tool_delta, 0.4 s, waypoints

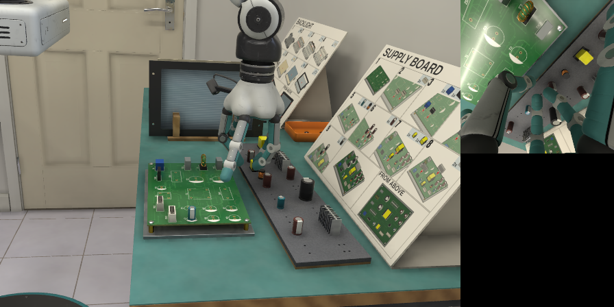R 56 309 772, 0 100 0, 100 0 -7, 19, tips 0 -17 146, 112 -37 129, 10 14 147, -10 14 146, -111 -36 131. Base. Camera 376, 2 36 93, 100 -7 0

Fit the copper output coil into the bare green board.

R536519515500500468501t500500500i500500500m500500500r500500500l497499497 B500500500
